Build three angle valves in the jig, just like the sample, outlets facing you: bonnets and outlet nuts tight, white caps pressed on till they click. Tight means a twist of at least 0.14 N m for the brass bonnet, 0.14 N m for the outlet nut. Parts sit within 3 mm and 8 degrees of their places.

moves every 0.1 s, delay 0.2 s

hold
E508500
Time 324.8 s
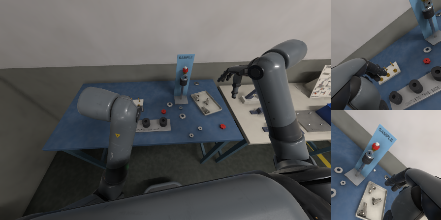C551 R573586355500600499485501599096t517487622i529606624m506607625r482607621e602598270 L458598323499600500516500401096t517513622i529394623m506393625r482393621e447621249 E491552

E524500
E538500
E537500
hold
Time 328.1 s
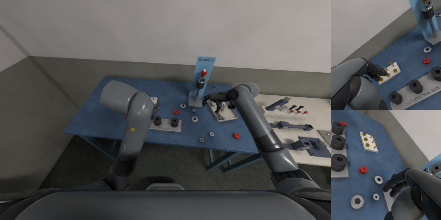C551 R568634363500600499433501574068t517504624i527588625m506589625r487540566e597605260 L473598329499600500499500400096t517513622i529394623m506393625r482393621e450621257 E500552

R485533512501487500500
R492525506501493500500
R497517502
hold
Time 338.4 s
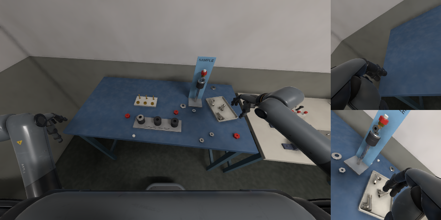C551 R599617346500600500502500600069t517504624i527589625m506590625r487540566e620578233 L372617317499600500542500409096t517513622i529394623m506393625r482393621e417619230 E500552

hold
B500500494
B500500484
L500500500 B500500471
R502500499 L501500501 B500500460
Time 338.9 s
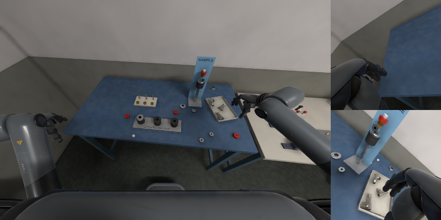C551 R599617346501600500502500600069t517504624i527589625m506590625r487540566e620578234 L372617317499600500542500409096t517513622i529394623m506393625r482393621e417619229 E500552

B500500451
B500500443
R501500499 L501499500 B500500436
B500500430
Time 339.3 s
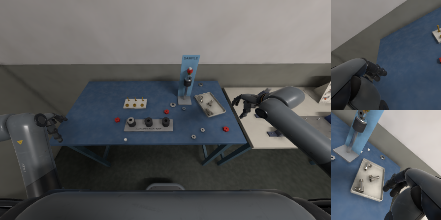C551 R599617346501600500502500600069t517504624i527589625m506590625r487540566e620578236 L372617317499600500542500409096t517513622i529394623m506393625r482393621e417619228 E500552

B500500426
L501500500 B500500423
B500500421
L500500500 B500500422
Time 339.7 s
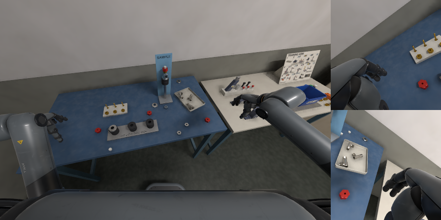C551 R599617346501600500502500600069t517504624i527589625m506590625r487540566e620578236 L372617317499600500542500409096t517513622i529394623m506393625r482393621e417619227 E500552

B500500425
B500500429
B500500435
B500500442
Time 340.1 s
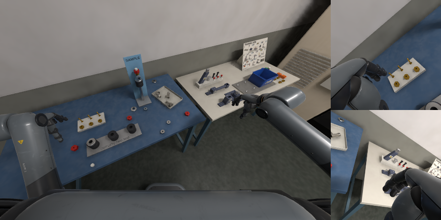C551 R599617346500600500502500600069t517504624i527589625m506590625r487540566e620578236 L372617317499600500542500409096t517513622i529394623m506393625r482393621e417619228 E500552

B500500451
R499500500 L499500499 B500500461
B500500471
B500500482
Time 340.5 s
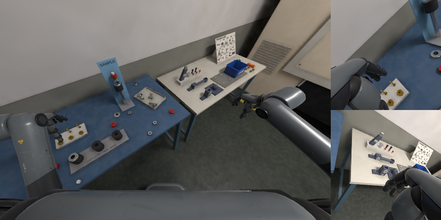C551 R599617346500600500502500600069t517504624i527589625m506590625r487540566e620578235 L372617317499600500542500409096t517513622i529394623m506393625r482393621e417619229 E500552

R499500501 L499500499
R498500501 B507500500
B518500501
B530500501
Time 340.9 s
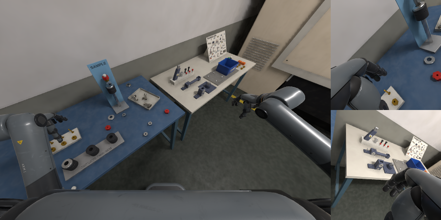C551 R599617346500600500502499600069t517504624i527589625m506590625r487540566e620578233 L372617317499600500542500409096t517513622i529394623m506393625r482393621e417619230 E500552

L500502506499500500500 B541500500
B551500500
B558500500
B562500501
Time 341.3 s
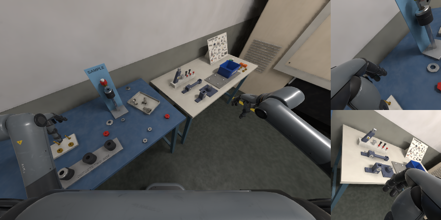C551 R599617346501600501502499600069t517504624i527589625m506590625r487540566e620578231 L372617317499600500542500409096t517513622i529394623m506393625r482393621e417619228 E500552

B563500500
B562500500
B558500500
L500500499 B551500500
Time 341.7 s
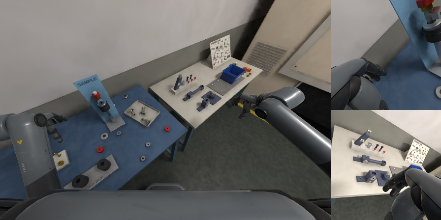C551 R599617346501600500502500600069t517504624i527589625m506590625r487540566e620578230 L372617317499600499542500409096t517513622i529394623m506393625r482393621e417619226 E500552

B542500500
R500498497 B532500500
B520500500
B508500501
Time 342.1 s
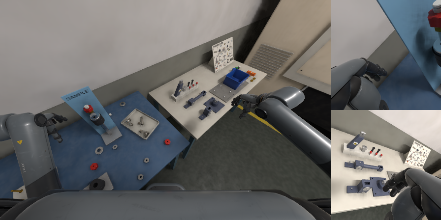C552 R599618345501600500502500600069t517504624i527589625m506590625r487540566e620578230 L372617316499600499542500409096t517513622i529394623m506393625r482393621e417619227 E500552

B500500506
B499500514
B500500524
L499501501 B500500534
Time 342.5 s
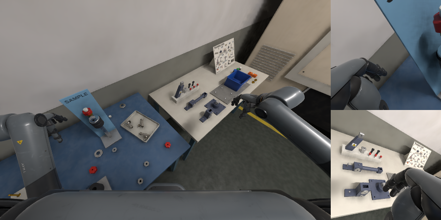C551 R599617346501600500502500600069t517504624i527589625m506590625r487540566e620578233 L372617317499600499542500409096t517513622i529394623m506393625r482393621e417619230 E500552

B500500542
R499500501 L499500500 B500500550
R499499500 B500500556
R499499499 L499499498 B500500563
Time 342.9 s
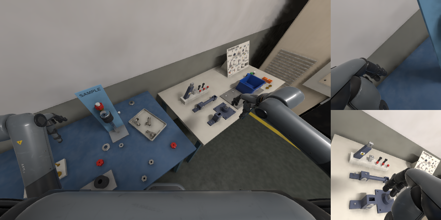C551 R599617346500600500502500600069t517504624i527589625m506590625r487540566e620578230 L372617316499600499542500409096t517513622i529394623m506393625r482393621e417619231 E500552

L499500499 B500500568
R499500501 B500500573
B500500577
B500500580
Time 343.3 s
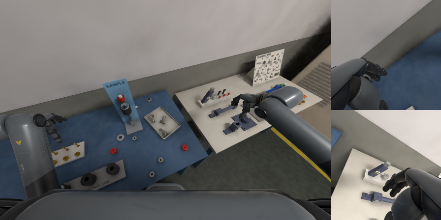C551 R598617346501600500502500600069t517504624i527589625m506590625r487540566e620578230 L372617316499600500542500409096t517513622i529394623m506393625r482393621e417619232 E500552

B500500581
B500500581
L500500499 B500500581
B500500579
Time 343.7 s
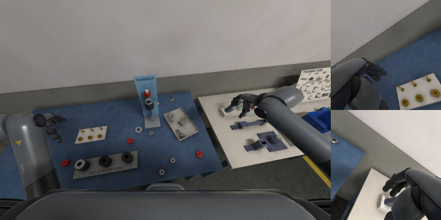C551 R598617346501600500502500600069t517504624i527589625m506590625r487540566e620578230 L372617316499600499542500409096t517513622i529394623m506393625r482393621e417619232 E500552

B500500576
B500500572
B500500567
B500500561
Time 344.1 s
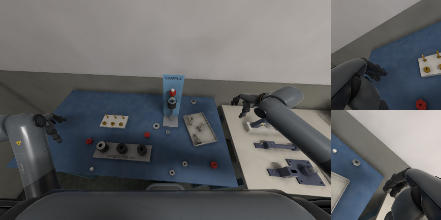C551 R598617346501600500502500600069t517504624i527589625m506590625r487540566e620578230 L372617316499600499542500409096t517513622i529394623m506393625r482393621e417619231 E500552

B500500554
L501500501 B500500546
R501500499 B500500537
B500500529
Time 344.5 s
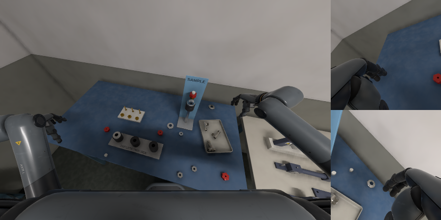C551 R598617346501600500502500600069t517504624i527589625m506590625r487540566e620578232 L372617316499600500542500409096t517513622i529394623m506393625r482393621e417619231 E500552

B500500520
R501500499 L501499500 B500500511
L501499501
hold
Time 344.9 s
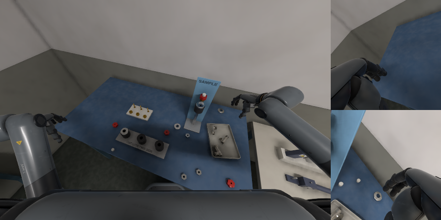C551 R599617346501600500502500600069t517504624i527589625m506590625r487540566e620578233 L372617316499600500542500409096t517513622i529394623m506393625r482393621e417619230 E500552

R501500500
hold
hold
hold
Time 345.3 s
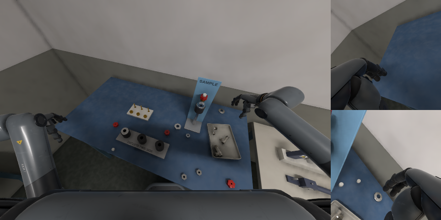C551 R599617346501600500502500600069t517504624i527589625m506590625r487540566e620578233 L372617317499600500542500409096t517513622i529394623m506393625r482393621e417619230 E500552

R503508508500504500500
R507517517500508500500
R511525525500511500500
R514530531500514500500
R516535537500517500500
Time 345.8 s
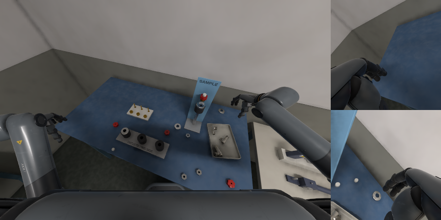C551 R600621350501600500508500600069t517504624i527589625m506590625r487540566e619580237 L372617317499600500542500409096t517513622i529394623m506393625r482393621e417619230 E500552

R517539540501519500500
R517541540501520500500
R516540539500519500500
R514535536500517499500
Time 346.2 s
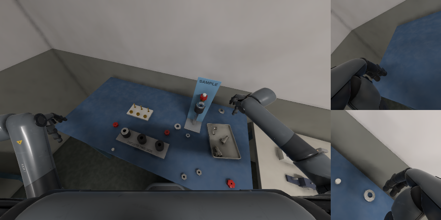C551 R608636365500600500532500595069t517504624i527589625m506590625r487540566e613590251 L372617317499600500542500409096t517513622i529394623m506393625r482393621e417619230 E500552

R512530529501514499500
R508525517501509499500
R503520507501504499500
R501511502
